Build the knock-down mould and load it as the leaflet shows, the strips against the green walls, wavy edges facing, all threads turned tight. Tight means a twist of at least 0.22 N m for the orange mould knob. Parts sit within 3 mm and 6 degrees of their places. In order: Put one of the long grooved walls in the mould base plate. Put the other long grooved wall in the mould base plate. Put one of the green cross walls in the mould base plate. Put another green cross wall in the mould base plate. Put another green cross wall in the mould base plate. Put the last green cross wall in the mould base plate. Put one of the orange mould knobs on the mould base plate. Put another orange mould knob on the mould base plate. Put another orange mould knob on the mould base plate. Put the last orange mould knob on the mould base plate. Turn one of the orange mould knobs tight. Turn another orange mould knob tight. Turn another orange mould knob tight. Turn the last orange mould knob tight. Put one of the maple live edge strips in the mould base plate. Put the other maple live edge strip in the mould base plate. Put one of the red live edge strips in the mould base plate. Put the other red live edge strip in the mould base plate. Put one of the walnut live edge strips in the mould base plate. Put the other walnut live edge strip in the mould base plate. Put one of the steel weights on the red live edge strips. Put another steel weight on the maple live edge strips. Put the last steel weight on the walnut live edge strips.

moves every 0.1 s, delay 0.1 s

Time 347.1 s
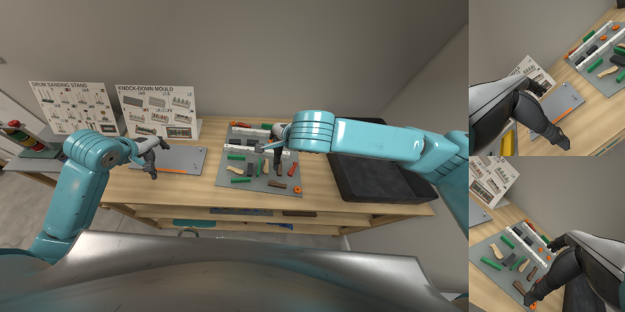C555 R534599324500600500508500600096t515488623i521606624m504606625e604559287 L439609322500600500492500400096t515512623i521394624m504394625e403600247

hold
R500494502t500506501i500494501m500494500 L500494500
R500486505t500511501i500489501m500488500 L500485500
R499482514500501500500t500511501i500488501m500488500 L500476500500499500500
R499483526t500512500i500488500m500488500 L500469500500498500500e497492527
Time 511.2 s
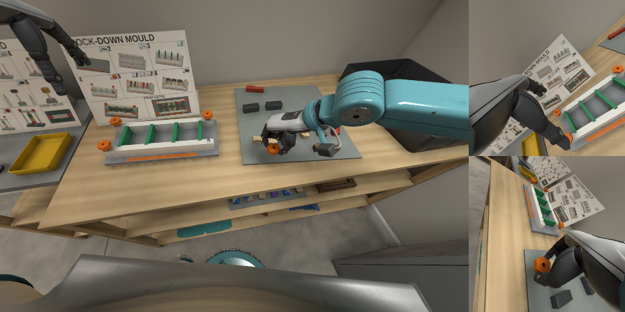C555 R530589319500600500420500560018t515523624i515568626m507545563e617535276 L418541332500600500517500402096t515512623i521394624m504394625e379543277

R501500500t501512497
Rt501511498i502489498
Rt501510498i502490498 B502503505
B508511518
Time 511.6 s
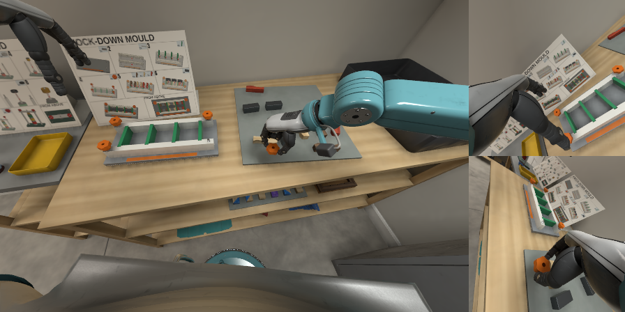C555 R530589319500600500420500560018t515523624i515568626m507545563e616535276 L417541332500600500517500402096t515512623i521394624m504394625e379543277

B515522536
Rt501509498 B521532551
Ri501491498 B524536558
B523535557
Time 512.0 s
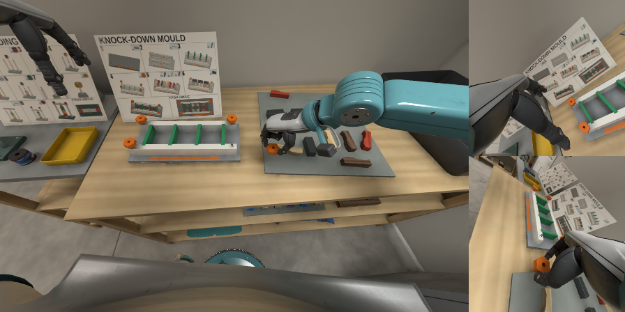C555 R530589319500600500420500560018t515523624i515568626m507545563e620535272 L417541332500600500517500402096t515512623i521394624m504394625e382543278

Rt500510498i501490497 B520530549
Rt501511498i502489497 B514521534
Rt501513498i502487497 B506509515
Rt501516497i502484496
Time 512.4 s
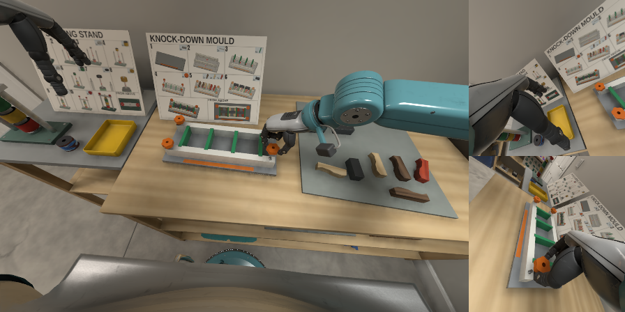C555 R530589319500600500420500560018t515523624i515568625m507545563e618535275 L418542332501600500517500402096t515512623i521394624m504394625e381543276

Rt501519496i502482495
Rt501517496i502483495
Rt501514497i502486496
R499500500t501512497i502488497
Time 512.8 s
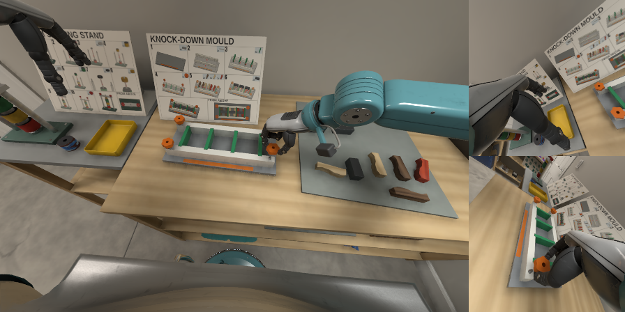C555 R530589319500600500420500560018t515523625i515568625m507545563e617535276 L418541332500600500517500402096t515512623i521394624m504394625e379543277

Rt501510498i502489498
Ri502490498
hold
Rt500509498
